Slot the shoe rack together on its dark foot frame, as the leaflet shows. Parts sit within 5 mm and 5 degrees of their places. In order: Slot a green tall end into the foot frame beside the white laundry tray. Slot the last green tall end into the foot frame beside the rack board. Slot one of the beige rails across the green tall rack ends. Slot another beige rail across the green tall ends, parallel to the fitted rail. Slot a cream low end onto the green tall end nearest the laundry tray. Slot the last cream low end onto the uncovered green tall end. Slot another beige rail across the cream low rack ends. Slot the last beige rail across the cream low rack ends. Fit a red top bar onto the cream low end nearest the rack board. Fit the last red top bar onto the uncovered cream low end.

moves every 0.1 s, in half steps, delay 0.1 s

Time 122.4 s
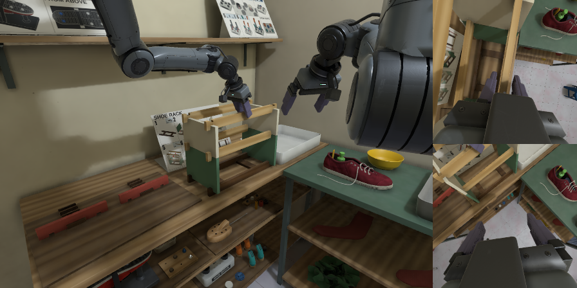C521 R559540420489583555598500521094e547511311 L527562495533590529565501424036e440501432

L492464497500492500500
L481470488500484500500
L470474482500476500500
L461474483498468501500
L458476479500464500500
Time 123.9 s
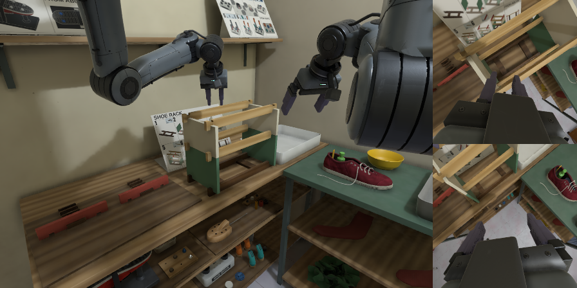C521 R559540420489583555598500521094e547511311 L494546480500590544600500500036e437515403

L441520475500464500500
L438528476500466500500
L435536475500464500500
L432540472500464500500
L433542474500464500500
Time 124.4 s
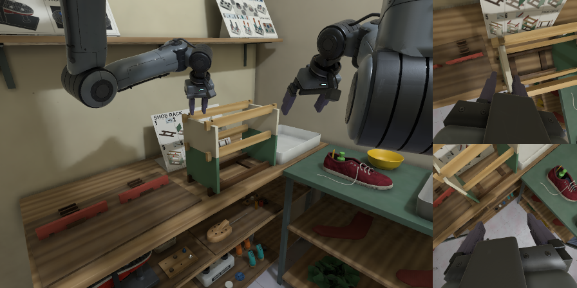C521 R559540420489583555598500521094e547511311 L477554472485590541594500535036e424514396

L433542474498464501500
L433538474498464501500
L436532473500464500500
L438528472500464500500
L438526472500464500500
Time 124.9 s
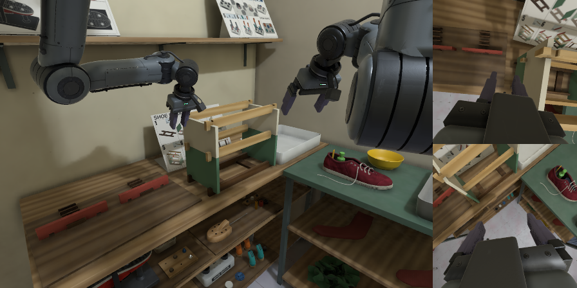C521 R559540421489583555598500521094e547511311 L459564465472590533576500565036e411510390

L438526472501464502500e483496472
L439526474501464502500
L438528472500464500500
L437530470500464500500
L438532472500464500500
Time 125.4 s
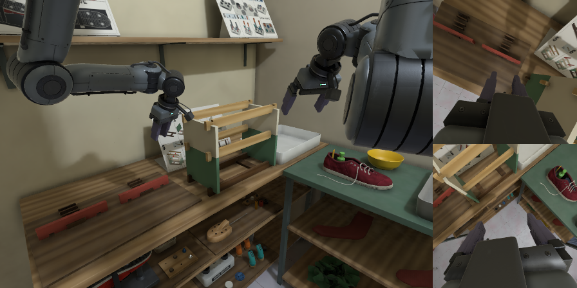C521 R559540420489583555598500521094e547512311 L441572456461590521549500587036e406509382

L439532474500464500500
L438532472500464500500
L437534470500464500500
L437534470500466500500
L438534472500466500500
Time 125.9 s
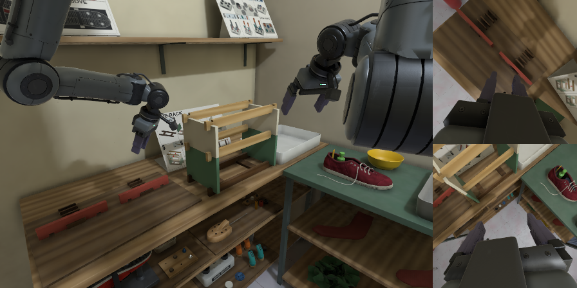C521 R559540421489583555598500521094e547512311 L424581448457590507515500599036e403507374

L440534471500464500500
L440532471500464500500
L440532471500464500500
L438532472501464502500
L440532471501464502500
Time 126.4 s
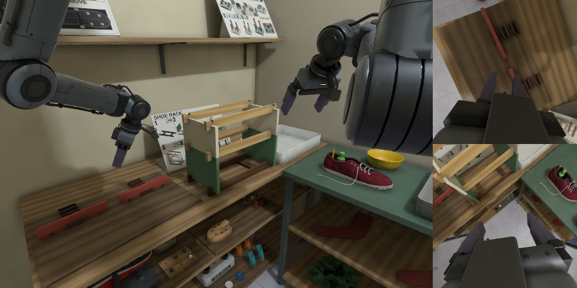C521 R559540421489583555598500521094e547512311 L407591440457590491480500598036e406508367

L440532471500464500500
L442532471500464500500e515506499
L442532471500466500500
L440532471500466500500
L445530474500466500500
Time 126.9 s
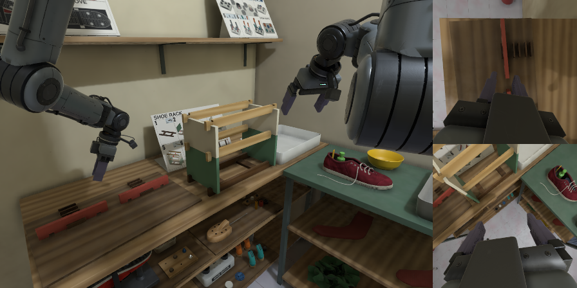C521 R559540421489583555598500521094e547511311 L390600432463590477448501585036e410509365

L453526477500470500500
L466520483501478502500
L477512490501486502500
L488506496500494500500
L496502500500498500500
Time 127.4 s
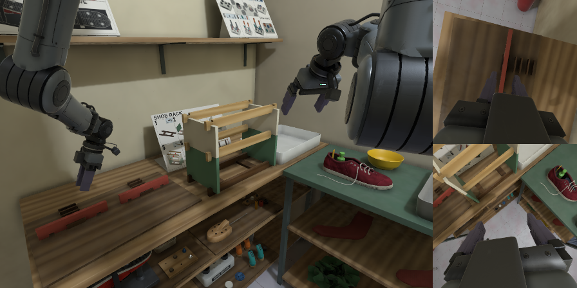C521 R559540420489583555598500521094e547511311 L380606427469590469430500572036e412511368

hold
hold
hold
L493520492
L484542485
L478560481
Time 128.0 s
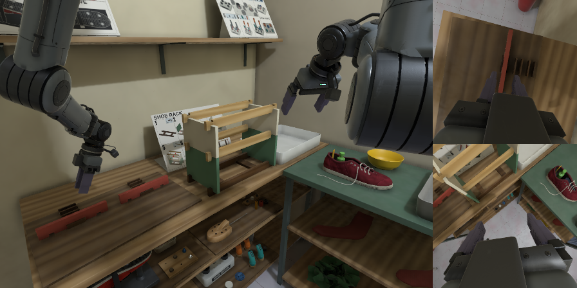C521 R559540421489583555598500521094e547511311 L378609425469590469430500572036e412511369

L477572479
L476572477
L477562479
L482546486
L489534489
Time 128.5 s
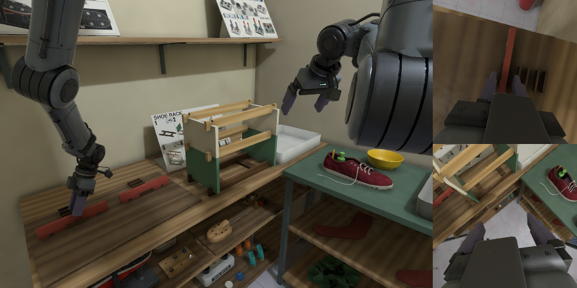C521 R559540420489583555598500521094e547511311 L372627419469590469430500571036e410511379

L495518493
hold
hold
L501500502500500500464
hold
hold
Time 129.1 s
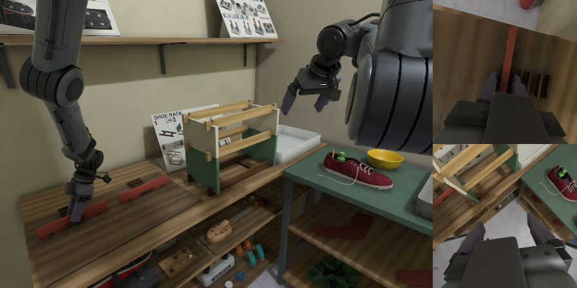C521 R559540420489583555598500521094e547511311 L371631418469590469430500571036e411511384

hold
hold
hold
hold
hold
L500478500
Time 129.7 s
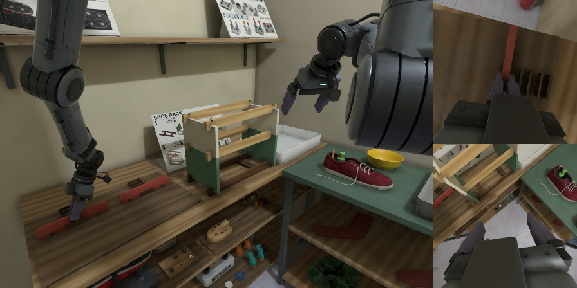C521 R559540421489583555598500521094e547511311 L371631418469590469430500572013e411511384

L503456501
L510450503500506500500
L523448515500512500500
L541440525500522500500
L554432535500528500500
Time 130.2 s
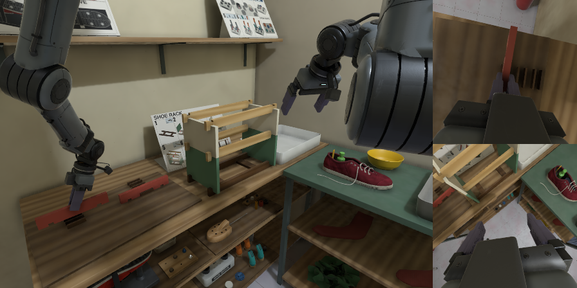C521 R559540420489583555598500521094e547511311 L373620420467590471434500575013e410510372

L562428539500532500500
L567426543500534500500
L567428543498534501500
L568428545498536501500
L568428545500536500500
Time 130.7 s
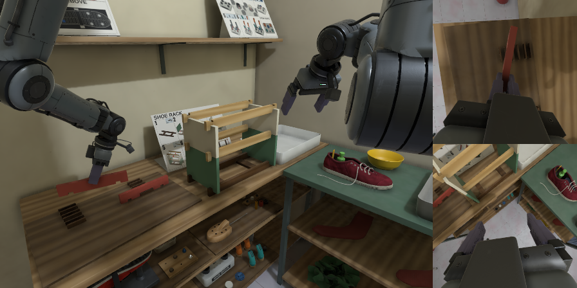C521 R559540420489583555598500521094e547511311 L390600431460590483460500591013e407507362

L567428543499534498500
L568426545499534498500
L566424546500536500500e510510515
L559420544499534503500e519514516
L552416542498534501500
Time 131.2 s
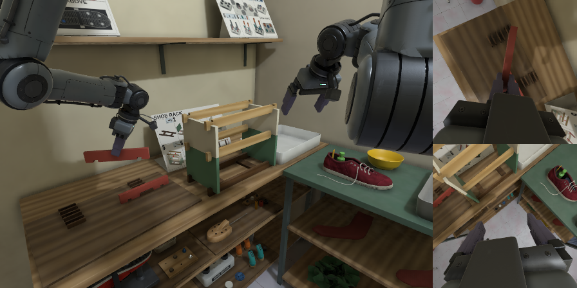C521 R559540420489583555598500521094e547511311 L409579444456590498493499600013e407507363

L555418543499534498500
L559420542500534500500
L566426546501534502500
L575436546500534500500e543520539
L585450545500536500500e545520547
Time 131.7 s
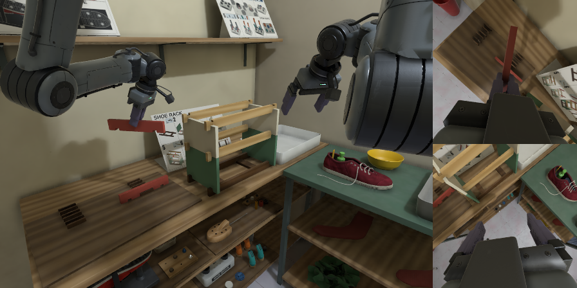C521 R559540420489583555598500521094e547512311 L426556456457590512527500596013e416513369

L593462544500534500500
L596474545500532500500
L600484545500532500500
L604494542500530500500
L602500538499530498500
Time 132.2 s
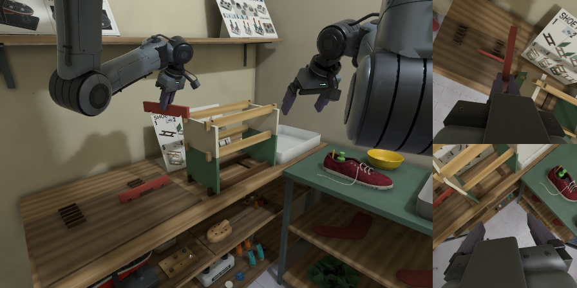C521 R559540421489583555598500521094e547512311 L452546469463590525556500583013e427516384

L594506535499528498500
L587510531500522500500
L564514523502516499500
L540516515501510497500
L517512504499506498500
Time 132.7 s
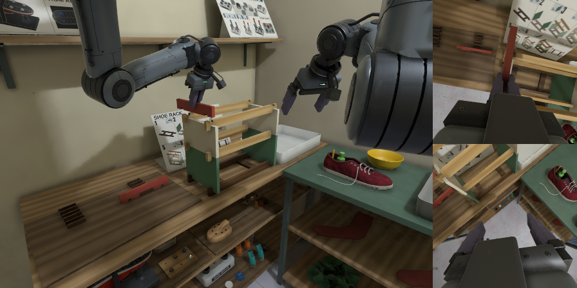C521 R559540421489583555598500521094e547512311 L476548478470589533574500568013e433516400

L505504502
L500500500
hold
hold
hold
L498510501
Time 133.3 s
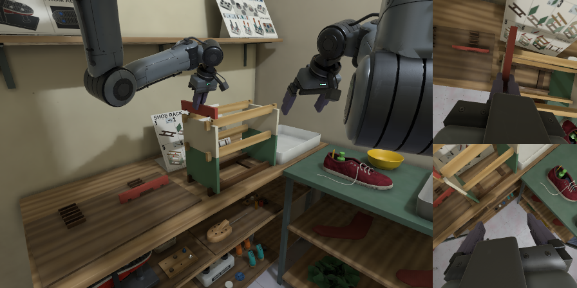C521 R559540420489583555598500521094e547512311 L478550479471590533575500566013e434515401

L496520501
L499522503
L501522502
L500522500
L500518500
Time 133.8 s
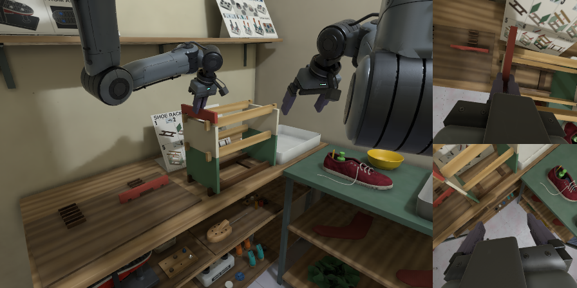C521 R559540421489583555598500521094e547512311 L478554480471590533575500566013e431514403

L500510500
hold
hold
L497504499500498500523
hold
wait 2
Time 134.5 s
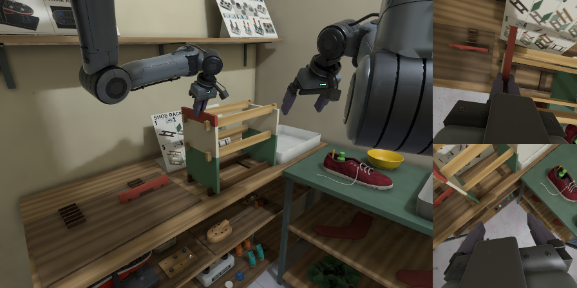C521 R559540421489583555598500521094e547512311 L478557480471590533575500566013e430514404

L500500500
hold
L502496499e512502498
L500478500
L500462500
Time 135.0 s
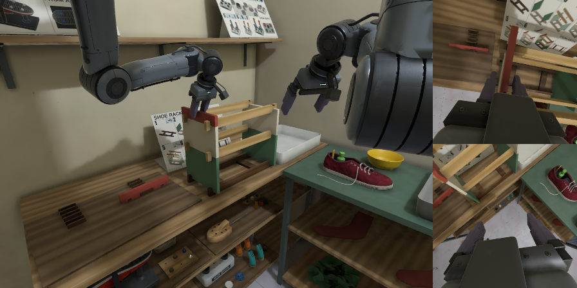C521 R559540421489583555598500521094e547511311 L478557479471590533575500566036e431514403

L496460500500502500500
L491464499500506500500
L477474496500514500500
L464484494499522503500
L452490492499528503500
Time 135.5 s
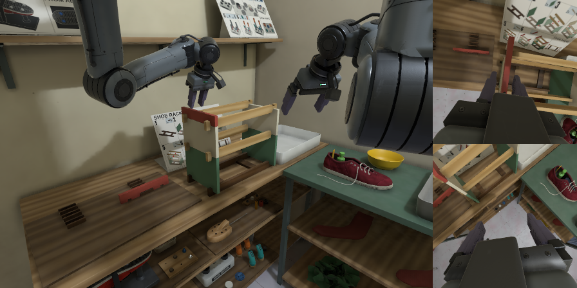C521 R559540421489583555598500521094e547511311 L476547479473590535579499562036e434516398

L445494491500532500500
L440498488500534500500
L440502488500536500500
L442508488500536500500
L441514486500536500500
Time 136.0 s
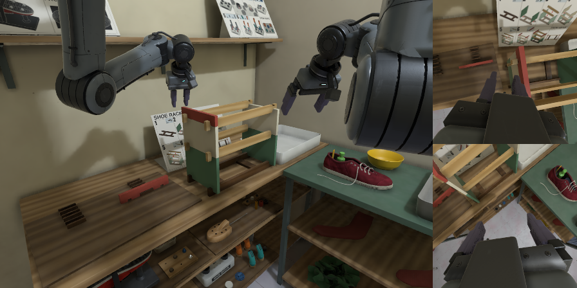C521 R559540421489583555598500521094e547511311 L460546476485590541594500534036e427516384

L444520487500536500500
L446528486500534500500e435478475
L446542486500534500500e382454482
L448554486500536500500
L452572482500536500500
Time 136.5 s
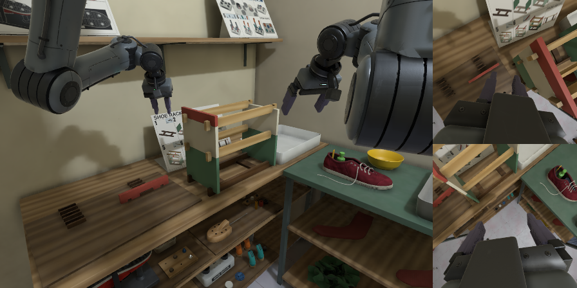C521 R559540421489583555598500521094e547512311 L445553472499590544600500501036e410510373

L457584482499534498500
L454588481500534500500
L452588482502534499500
L451588478500534500500
L448584477500534500500
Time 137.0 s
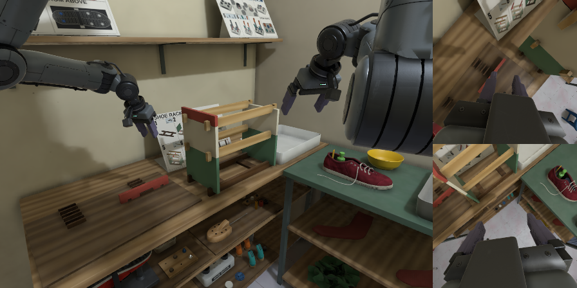C521 R559540421489583555598500521094e547512311 L432576467514590541594500467036e391498368

L447582477500536500500
L447580477500536500500
L450572480500532500500
L457564482500528500500
L467546487500522500500
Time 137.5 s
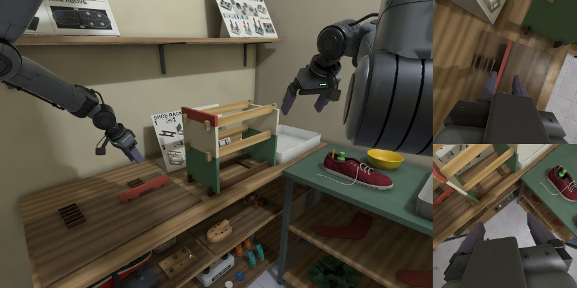C521 R559540420489583555598500521094e547512311 L417598461527590534578500438036e387495375

L478530491500514500500
L487516494
L497506497498502501500
hold
L501500502500500500500
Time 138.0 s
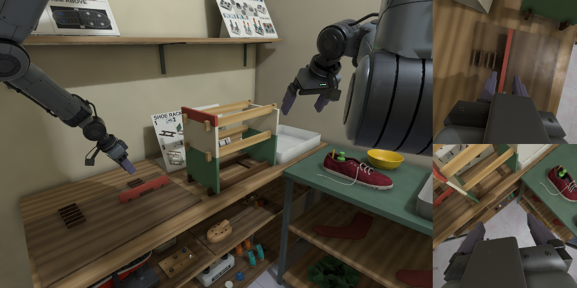C521 R559540420489583555598500521094e547512311 L412606458531590530570500429036e387495380

L502500499
hold
hold
hold
L507520506
L516544515
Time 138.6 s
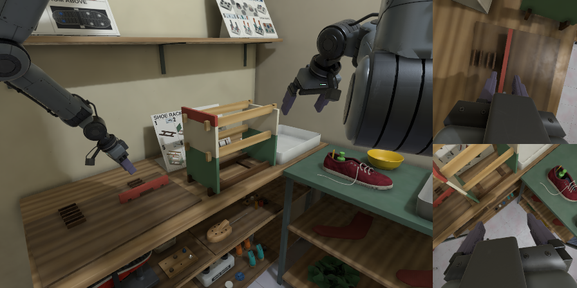C521 R559540421489583555598500521094e547512311 L412606458531590530570500429036e387495380

L526562522
L526570524
L524570523
L523564521
L517548517
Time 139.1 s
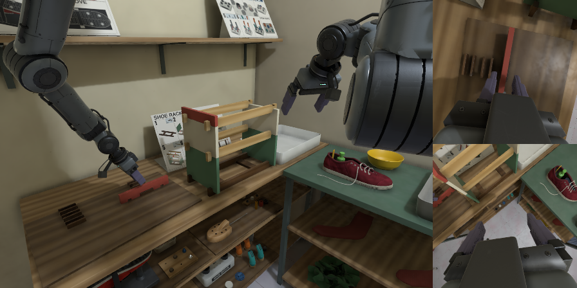C521 R559540421489583555598500521094e547512311 L418623464532590530570500428036e400504392

L511534511
L504518505
hold
hold
L499500498500500500464
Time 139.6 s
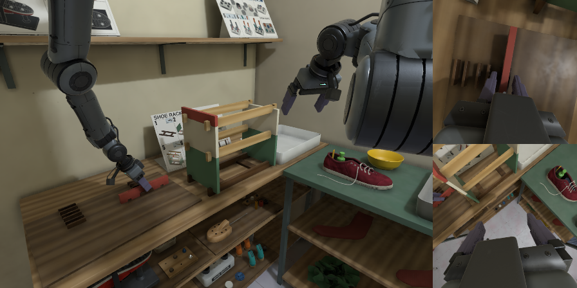C521 R559540421489583555598500521094e547512311 L421631467531590531570500429036e409507402

hold
hold
hold
hold
hold
hold
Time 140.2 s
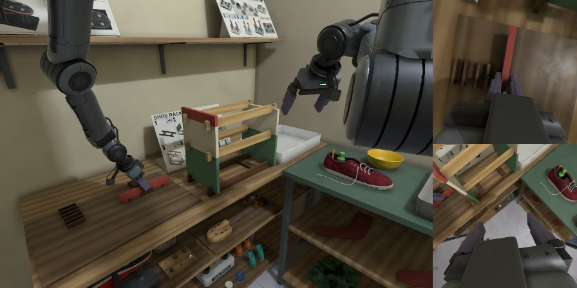C521 R559540421489583555598500521094e547512311 L421631467531590531570500429014e409507402

hold
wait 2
L500480500
L501456502500498500500
L506438504500492500500
L516428515502484499500
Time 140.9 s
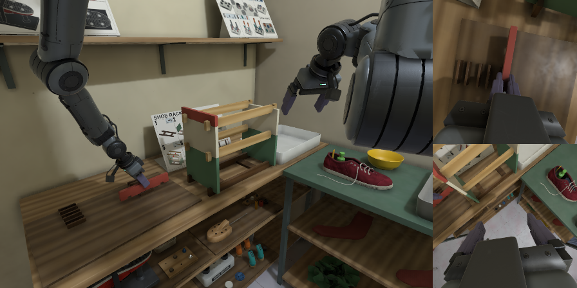C521 R559540421489583555598500521094e547512311 L421626467531590531570500429013e405506397

L526416524500474500500
L532406529500468500500
L535404532502466499500
L538406533501466497500
L539404535501464497500
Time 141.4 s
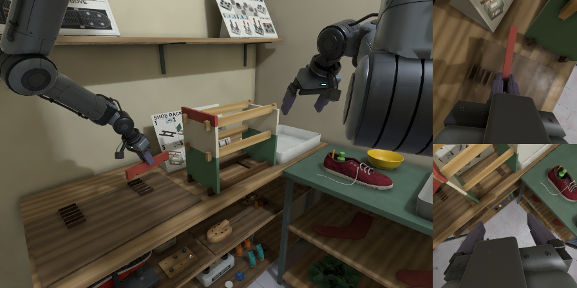C521 R559540420489583555598500521094e547512311 L428602473522590538586501449013e397503382

L538404533500464500500
L537406531500464500500
L536406533500464500500
L538408533500464500500
L540408532500464500500
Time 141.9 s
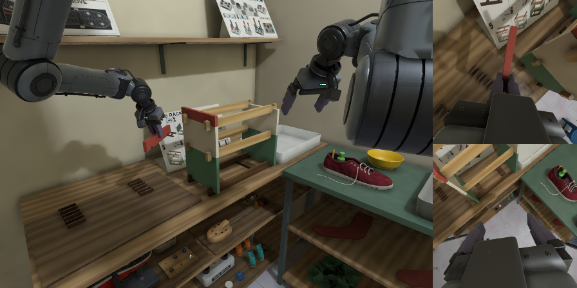C521 R559540420489583555598500521094e547512311 L438575482508590543598500482013e403507379

L540408532500464500500
L542410531500464500500
L547418534500464500500
L549426535500464500500
L557438538500464500500
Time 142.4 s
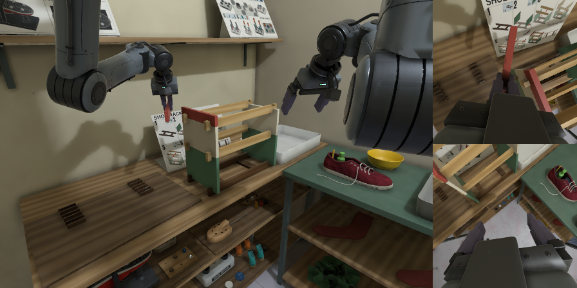C521 R559540420489583555598500521094e547512311 L449550491493590543599500517013e424516387

L567456541500464500500
L575478545500464500500
L580498547500464500500
L579508545500466500500
L572512539500470500500
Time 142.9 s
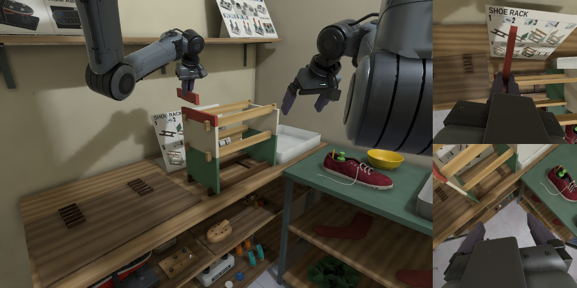C521 R559540420489583555598500521094e547512311 L468541503478590538586500551013e432512411

L556512528500478500500
L537510520499486498500
L519506510
L507500502502500499500
hold
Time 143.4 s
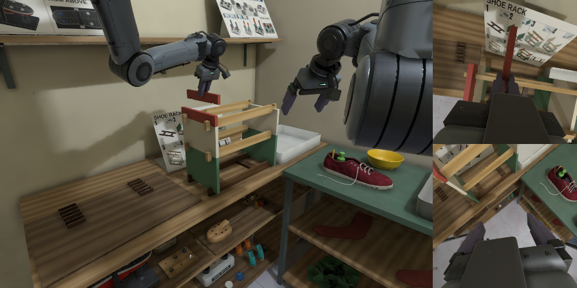C521 R559540421489583555598500521094e547512311 L481543510471590533575500566013e440506425

L498500501500500500500
hold
B501499500
B505494500
B512485500
